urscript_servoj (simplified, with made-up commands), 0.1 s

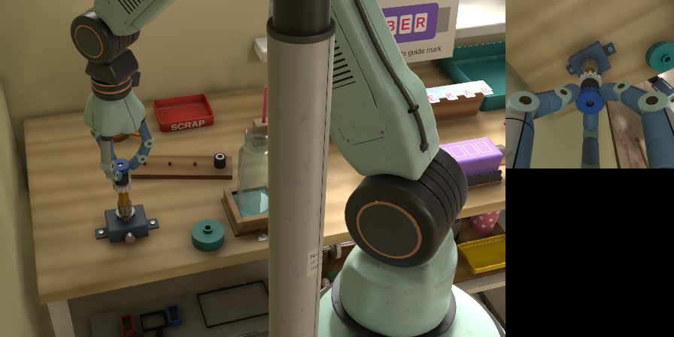R joints -24 23 109 -4 41 -168, 416 187 157, 0 0 -100, -97 -25 0, 25, tips 0 -20 146, 18 10 146, -17 11 146. Torso joints 289. Base. Camera -378 503 889, 60 -45 -66, -56 -83 5
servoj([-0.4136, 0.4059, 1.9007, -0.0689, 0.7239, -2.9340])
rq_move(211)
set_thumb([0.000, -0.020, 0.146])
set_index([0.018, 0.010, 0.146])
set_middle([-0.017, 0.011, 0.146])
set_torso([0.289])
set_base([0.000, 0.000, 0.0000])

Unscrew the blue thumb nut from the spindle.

servoj([-0.4135, 0.4033, 1.9013, -0.0686, 0.7250, -2.7251])
rq_move(205)
set_thumb([0.000, -0.023, 0.146])
set_index([0.021, 0.011, 0.146])
set_middle([-0.019, 0.013, 0.146])
set_base([0.000, 0.000, -0.0002])
